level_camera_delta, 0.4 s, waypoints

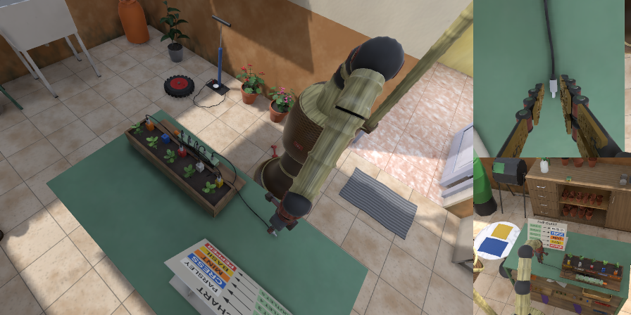R 229 865 234, -1 100 0, 75 0 66, 26. Base. Camera 920, 8 84 54, 100 -9 0

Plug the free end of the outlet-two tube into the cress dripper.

R495530506500501500500 B500500500
